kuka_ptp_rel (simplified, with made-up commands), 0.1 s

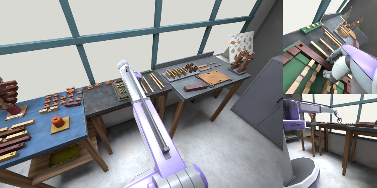R joints 4 94 263 -37 -91 84, 803 -166 853, -2 -1 -100, 0 -100 1, 30, tips 15 23 122, 24 67 123, 7 68 123, -8 28 65, -16 31 56. Torso joints 501. Base. Camera 33 137 1487, 67 -30 -68, -41 -91 0

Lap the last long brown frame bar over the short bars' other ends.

PTP_REL {A1 0.77, A2 0.50, A3 -1.6, A4 -0.21, A5 -0.52, A6 0.51}
SET_thumb({thumb_x -0.2, thumb_y 0.9, thumb_z -0.2})
SET_index({index_x 0.0, index_y 0.9, index_z 0.0})
SET_middle({middle_x 0.0, middle_y 1.1, middle_z 0.0})
SET_ring({ring_x 0.0, ring_y 0.0, ring_z 4.3})
SET_little({little_x -0.4, little_y -1.0, little_z 3.5})
